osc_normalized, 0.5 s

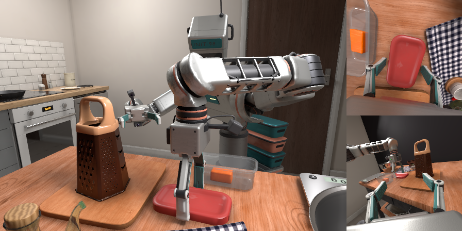R 647 247 108, 17 98 0, 98 -17 0, 115. L 644 613 19, 0 0 -100, 71 70 0, 111. Camera 863 1011 315, -40 -89 -23, -91 41 -2

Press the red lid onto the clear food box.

[0.000, 0.000, 0.000, 0.000, 0.000, 0.000, -0.59, 0.000, 0.006, 0.000, 0.000, 0.000, 0.000, -0.21]
